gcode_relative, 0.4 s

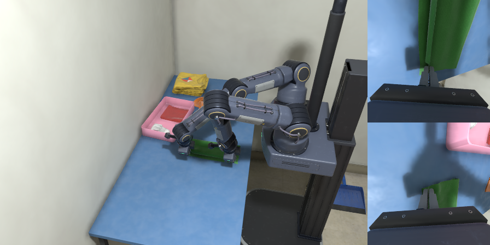R 535 91 20, -1 -43 -90, -1 -90 43, 3. L 299 88 21, -15 -43 -89, 0 -90 44, 2. Base. Camera 190 1301 1159, 23 -76 -60, -96 -26 -3

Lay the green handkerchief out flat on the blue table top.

T1 G91 G1 X0.4 Y13.2 Z-0.4 A9.1 B0.1 C0.0 S24.7
T2 G91 G1 X-0.4 Y13.3 Z-0.3 A9.3 B0.0 C0.0 S25.7
